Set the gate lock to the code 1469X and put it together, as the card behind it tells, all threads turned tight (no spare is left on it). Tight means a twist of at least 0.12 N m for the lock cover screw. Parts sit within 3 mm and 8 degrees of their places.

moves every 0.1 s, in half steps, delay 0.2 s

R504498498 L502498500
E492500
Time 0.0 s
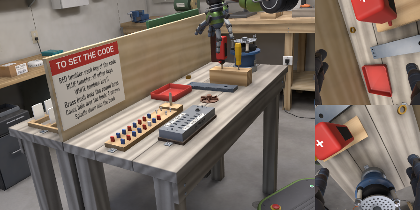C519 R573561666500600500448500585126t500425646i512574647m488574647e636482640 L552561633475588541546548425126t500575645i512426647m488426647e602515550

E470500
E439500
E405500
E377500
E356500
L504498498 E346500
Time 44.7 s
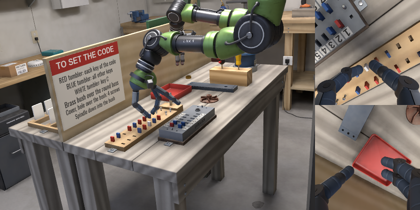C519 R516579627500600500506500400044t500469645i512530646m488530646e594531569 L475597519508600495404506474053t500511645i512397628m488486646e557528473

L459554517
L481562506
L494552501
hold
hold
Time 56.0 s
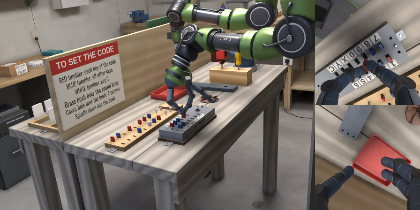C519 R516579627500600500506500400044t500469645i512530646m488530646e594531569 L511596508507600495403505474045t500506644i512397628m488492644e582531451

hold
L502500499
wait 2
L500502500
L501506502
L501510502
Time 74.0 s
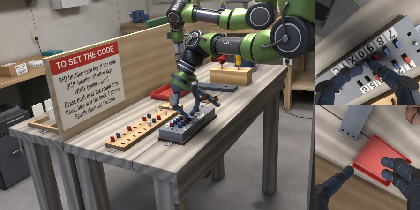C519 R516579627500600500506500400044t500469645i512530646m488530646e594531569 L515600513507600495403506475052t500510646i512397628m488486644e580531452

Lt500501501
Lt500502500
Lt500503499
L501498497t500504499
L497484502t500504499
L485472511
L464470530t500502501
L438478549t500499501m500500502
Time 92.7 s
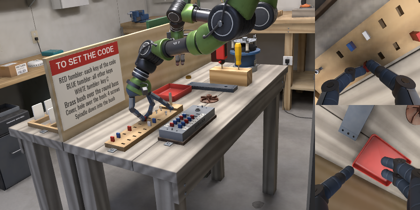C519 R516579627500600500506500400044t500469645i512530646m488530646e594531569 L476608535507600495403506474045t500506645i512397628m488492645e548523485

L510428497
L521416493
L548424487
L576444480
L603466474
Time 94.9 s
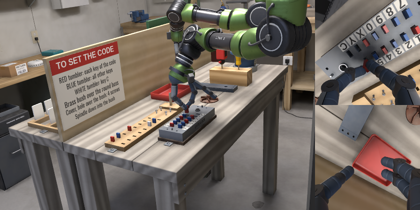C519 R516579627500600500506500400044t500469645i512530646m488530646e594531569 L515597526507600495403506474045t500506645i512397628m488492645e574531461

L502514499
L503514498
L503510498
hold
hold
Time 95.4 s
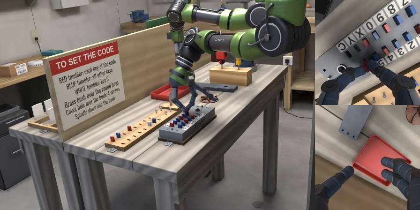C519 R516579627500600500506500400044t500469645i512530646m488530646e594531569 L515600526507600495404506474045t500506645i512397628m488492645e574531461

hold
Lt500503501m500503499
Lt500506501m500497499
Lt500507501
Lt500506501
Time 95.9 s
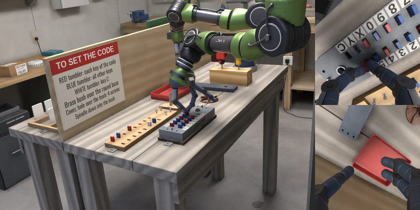C519 R516579627500600500506500400044t500469645i512530646m488530646e594531569 L515601526507600495403506474047t500508645i512397628m488492645e574531461

Lm500496500
Lt500503502m500495501
Lt500501502m500496501
Lt500499502m500498501
Lt500498501
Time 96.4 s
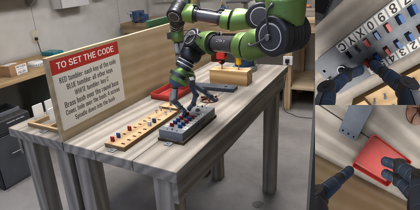C519 R516579627500600500506500400044t500469645i512530646m488530646e594531569 L515600526507600495403506475053t500511646i512397628m488486644e574531461

Lt500497500
L501500497t500498499
Lt500501499
Lt500501499
Lt500502500m500500501
Lt500502500
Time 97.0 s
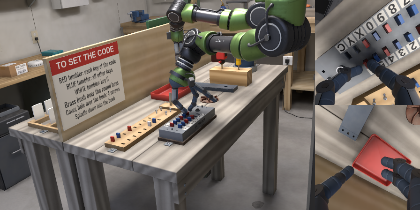C519 R516579627500600500506500400044t500469645i512530646m488530646e594531569 L515601526507600495403506474051t500508646i512397628m488485645e574531461

L499496498
L495484498t500503500
L484472500t500503500
L458470503
L430478506t500500501
L401488508t500499500
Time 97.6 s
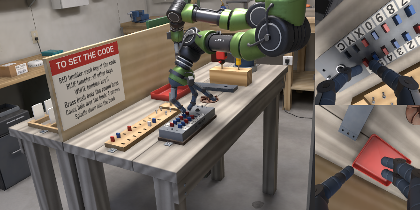C519 R516579627500600500506500400044t500469645i512530646m488530646e594531569 L512598526507600495403506474054t500512645i512397628m488485646e573531462

L381494510
L380500511
L389508508m500500501
L418528505
L448548502
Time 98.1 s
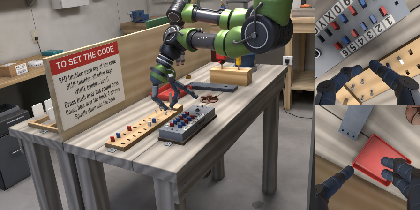C519 R516579627500600500506500400044t500469645i512530646m488530646e594531569 L494597528508600495404506474053t500511645i512397628m488485646e562529472

L475560500
L490558499
L497542499
hold
hold
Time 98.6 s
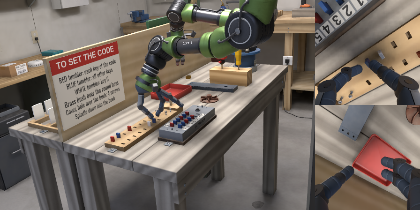C519 R516579627500600500506500400044t500469645i512530646m488530646e594531569 L485606529508600495404506474053t500511645i512397628m488485647e557527477

hold
hold
hold
Lt500497499m500508497
hold
Lm500508497
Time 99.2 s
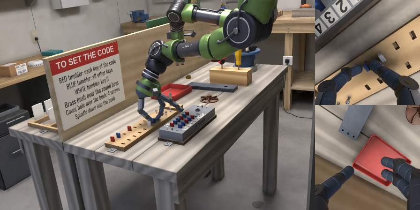C519 R516579627500600500506500400044t500469645i512530646m488530646e594531569 L485608529507600495403506474052t500510645i512397628m488486646e556527477

Lm500508497
Lt500497500m500508496
Lm500507497
Lt500495500
Lt500494499
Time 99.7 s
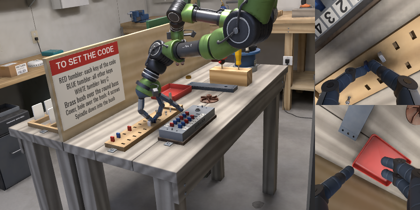C519 R516579627500600500506500400044t500469645i512530646m488530646e594531569 L485608529507600495403506474047t500509645i512397628m488493644e556527477

Lt500493498
Lt500493497
hold
hold
L501474497
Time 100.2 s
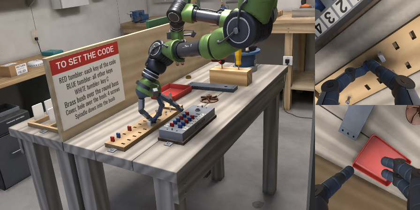C519 R516579627500600500506500400044t500469645i512530646m488530646e594531569 L485608529507600495403506474046t500507646i512397628m488492644e556527477

L503448498
L516420496
L535412492
L569426484
L602450477
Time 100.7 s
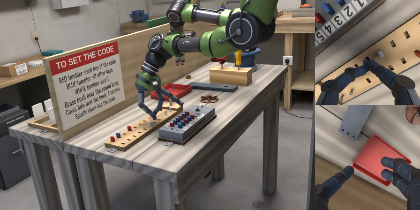C519 R516579627500600500506500400044t500469645i512530646m488530646e594531569 L486598529507600495403506474046t500507646i512397628m488492644e559528475

L628474471
L641488468
L639498469
L625506473
L594520479
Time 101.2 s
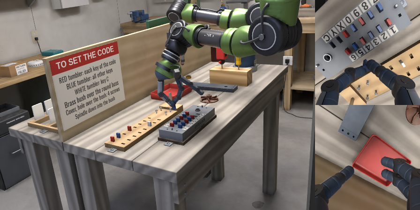C519 R516579627500600500506500400044t500469645i512530646m488530646e594531569 L509592524507600495403505475046t500507646i512397628m488492644e573531461

L560532484
L530530492
hold
L506508499
hold
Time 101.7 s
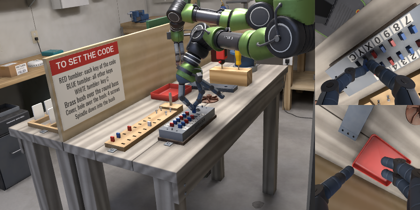C519 R516579627500600500506500400044t500469645i512530646m488530646e594531569 L521597521507600495403505474046t500507646i512397628m488492644e578531454

hold
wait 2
L502504499
L502508499
L502510499
L502512499
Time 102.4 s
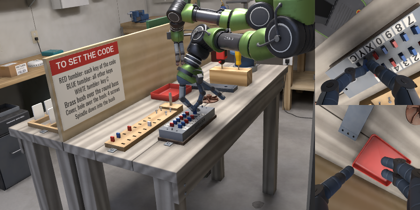C519 R516579627500600500506500400044t500469645i512530646m488530646e594531569 L521597521507600495403506474046t500507646i512397628m488492644e578531454

L502514499
L502514499
hold
hold
hold
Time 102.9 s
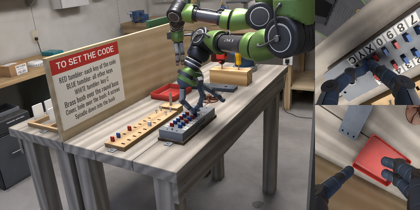C519 R516579627500600500506500400044t500469645i512530646m488530646e594531569 L521600521507600495403506474046t500507646i512397628m488492644e578531455

hold
Lt500503500m500497499
Lt500504500
Lt500505500m500497499
Lm500497499
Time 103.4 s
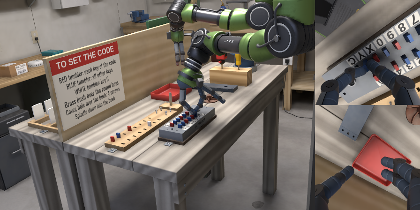C519 R516579627500600500506500400044t500469645i512530646m488530646e594531569 L521600521507600495403506474047t500508645i512397628m488491644e578531455

Lt500504501m500495500
Lt500502502m500496501
Lt500499501m500498501
Lt500497501
Lt500496501
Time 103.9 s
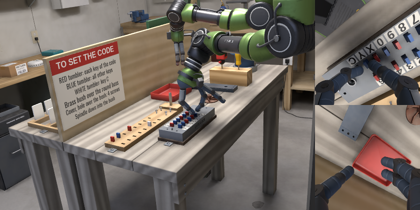C519 R516579627500600500506500400044t500469645i512530646m488530646e594531569 L521600521507600495403506474052t500510645i512397628m488486643e578531455

hold
Lt500499500
Lt500502500m500500501
Lt500504499m500501501
Lm500501501
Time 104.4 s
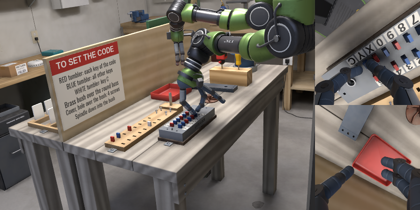C519 R516579627500600500506500400044t500469645i512530646m488530646e594531569 L521600521507600495403506474048t500506646i512397628m488485644e578531455

L499498498t500504499m500500501
L493484499t500504499
L483472498t500505500
L459470500
L432478502t500500501m500500501
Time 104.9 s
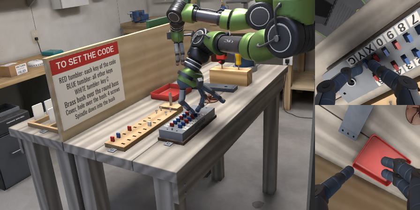C519 R516579627500600500506500400044t500469645i512530646m488530646e594531569 L521599521507600495403506475053t500511645i512397628m488485645e577531455

L401488503
L382496503
L368498502t500499500
L365498501t500499500
L372500501
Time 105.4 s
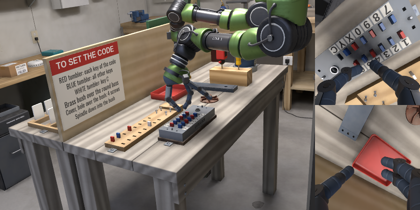C519 R516579627500600500506500400044t500469645i512530646m488530646e594531569 L505596522508600495404506474054t500512646i512397628m488485646e571531464

L388508501
L418528501
L446548498
L473560497
L490558499501502502500
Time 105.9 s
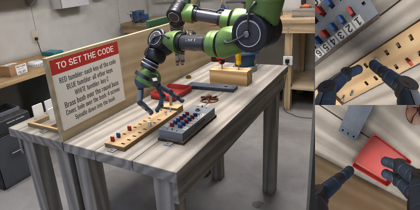C519 R516579627500600500506500400044t500469645i512530646m488530646e594531569 L483599523508600495404506474053t500511646i512397628m488485646e558528473

L499540498
hold
hold
L502502499
hold
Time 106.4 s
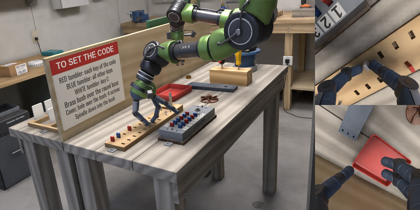C519 R516579627500600500506500400044t500469645i512530646m488530646e594531569 L480607523507600495403506475053t500511646i512397628m488485646e556528475

hold
Lt500497499m500504500
Lm500508497
Lm500508497
Lm500508497
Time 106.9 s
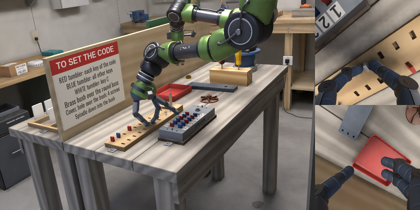C519 R516579627500600500506500400044t500469645i512530646m488530646e594531569 L480608523507600495403506475049t500509645i512397628m488490645e556528475

Lt500498500m500508497
Lt500497500m500508497
Lt500495500
Lt500494499
Lt500493497
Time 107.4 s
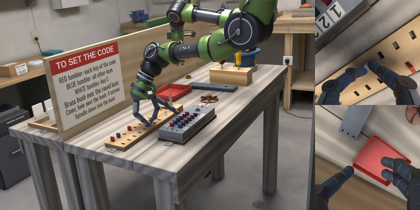C519 R516579627500600500506500400044t500469645i512530646m488530646e594531569 L480608523507600495403506475047t500509646i512397628m488494644e556528475

Lm500506497
hold
hold
L502476499
L503452498
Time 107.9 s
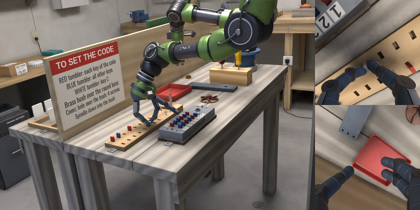C519 R516579627500600500506500400044t500469645i512530646m488530646e594531569 L480608523507600495403506475046t500507645i512397628m488493644e556528475

L511426499
L527414499
L557426502
L588446505
L617472507
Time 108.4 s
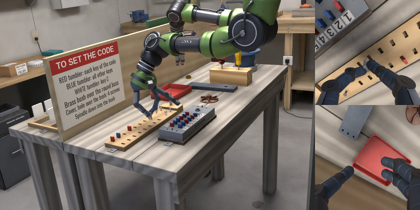C519 R516579627500600500506500400044t500469645i512530646m488530646e594531569 L483596523507600495403505475046t500507645i512397628m488493644e560529472

L635486506
L643494509
L644498506
L632502506
L616510505
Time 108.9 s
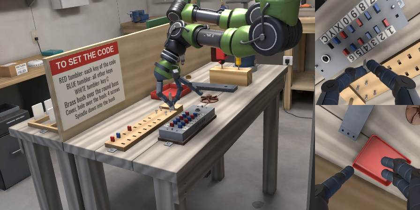C519 R516579627500600500506500400044t500469645i512530646m488530646e594531569 L508592525506600495403505475046t500507645i512397628m488493644e573531462

L583522504
L552532503
L526528501
hold
hold
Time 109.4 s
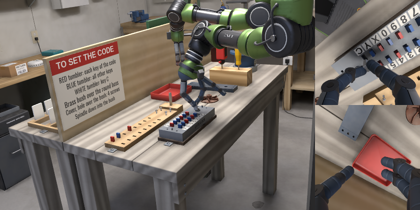C519 R516579627500600500506500400044t500469645i512530646m488530646e594531569 L524596526507600495403505475046t500507645i512397628m488493644e576531456

hold
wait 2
L502502496
L502506496
L503512498
L502514499
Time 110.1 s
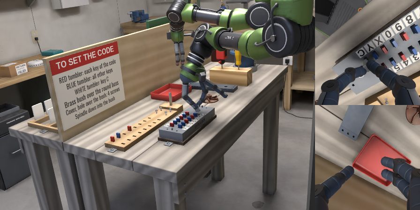C519 R516579627500600500506500400044t500469645i512530646m488530646e594531569 L524598525507600495403506475046t500507645i512397628m488493644e577531456

L502516499
L502514499
hold
L502504499
hold
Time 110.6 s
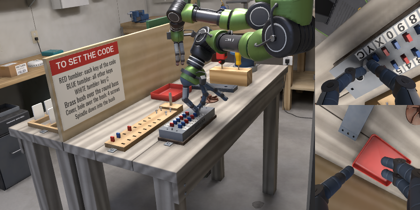C519 R516579627500600500506500400044t500469645i512530646m488530646e594531569 L524600525507600495403506475046t500507645i512397628m488493644e576531456

hold
Lt500502500m500502498
Lt500503500i500507506m500497499
Lt500504500
Lt500504500i500507506m500497499
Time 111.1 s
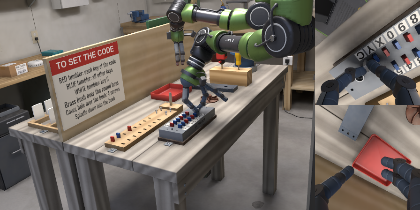C519 R516579627500600500506500400044t500469645i512530646m488530646e594531569 L524600526507600495403506475047t500509645i512400631m488491644e576531456

Li500507506m500496500
Lt500502501i500508505m500495500
Lt500500502i500508505m500497501
Lt500497501i500508505
Lt500496501i500508505
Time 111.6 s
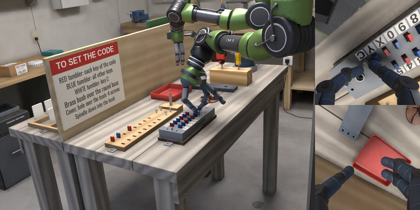C519 R516579627500600500506500400044t500469645i512530646m488530646e594531569 L524600526507600495403506475045t500510645i512410639m488486643e576531456

Li500508504
Lt500499500i500508504
Lt500503500i500508504m500500501
Li500508503m500501501
Li500509503m500501501
